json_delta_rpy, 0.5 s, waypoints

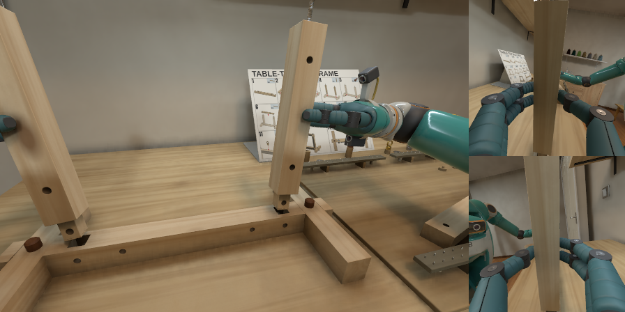R 479 -187 199, -7 99 13, 99 9 -10, 29, tips 0 -23 144, 12 24 146, -12 24 146. L 477 175 205, 16 -98 9, -98 -15 15, 29, tips 0 22 144, 12 -24 145, -12 -24 145. Base. Head -13 22. Camera 199 -20 259, 90 -20 -38, -22 -98 0

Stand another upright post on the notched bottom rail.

{"right": {"position": {"x": 0.9, "y": -2.9, "z": -6.7}, "rotation": {"roll": 0.6, "pitch": 0.4, "yaw": 0.0}, "grip": 0.11, "thumb": {"thumb_x": 0.0, "thumb_y": 40.4, "thumb_z": -22.3}, "index": {"index_x": 0.0, "index_y": -37.0, "index_z": -18.5}, "middle": {"middle_x": 0.0, "middle_y": -38.6, "middle_z": -20.8}}, "left": {"position": {"x": -1.0, "y": 0.3, "z": -10.9}, "rotation": {"roll": -0.6, "pitch": -0.4, "yaw": 0.0}, "grip": 0.11, "thumb": {"thumb_x": 0.0, "thumb_y": -40.0, "thumb_z": -24.0}, "index": {"index_x": 0.0, "index_y": 37.0, "index_z": -18.0}, "middle": {"middle_x": 0.0, "middle_y": 36.9, "middle_z": -17.9}}, "base": {"forward": 0.0, "left": -0.1, "turn_left": 0.0}}
